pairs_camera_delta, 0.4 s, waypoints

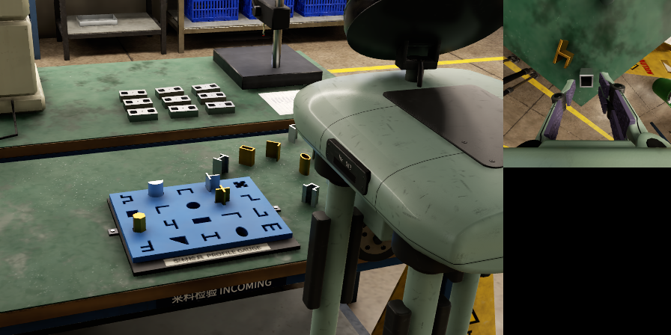R 463 52 1710, -4 90 44, 41 -39 82, 40. Base. Camera 851, 4 -90 -44

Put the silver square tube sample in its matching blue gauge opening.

position x=-2 y=+25 z=+11 | base forward=+0 left=+0 turn_left=+0.0
